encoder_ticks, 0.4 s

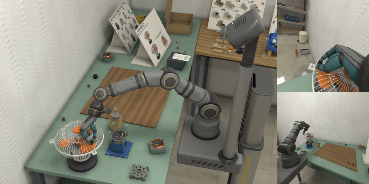R joints -12 44 15 62 31 51 -29, 550 323 211, -30 31 -90, 72 70 0, 5, tips 13 26 104, 14 49 106, 5 38 53. Torso joints 534. Base. Camera 58 1351 1297, 20 -78 -59, -97 -25 -1
1909,2544,2222,2757,2397,2623,1715,5,13,26,104,14,49,106,5,38,53,534,0,0,2048

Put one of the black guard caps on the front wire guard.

1904,2535,2226,2784,2400,2602,1713,0,14,36,102,15,39,102,5,38,53,534,0,0,2048
